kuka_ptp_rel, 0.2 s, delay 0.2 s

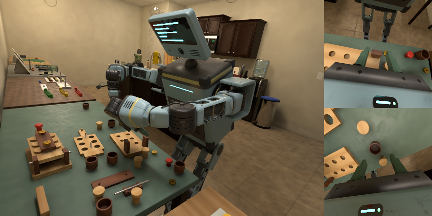R joints 126 81 -101 129 -88 90 -115, 360 -370 133, -1 0 -100, -29 -96 0, 66. L joints 107 3 -94 75 -52 103 -111, 355 -28 114, -73 8 -68, 10 99 0, 48. Torso joints 436. Base. Camera 831 620 512, -64 -71 -31, -76 64 10

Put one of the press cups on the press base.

R: PTP_REL {A1 -2.32, A2 -0.97, A3 -1.22, A4 -0.74, A5 -2.32, A6 -2.84, A7 0.80}
R: GRIP(63.6)
L: PTP_REL {A1 1.55, A2 -1.36, A3 -0.58, A4 -5.39, A5 -5.80, A6 -0.84, A7 -5.61}
L: GRIP(63.6)
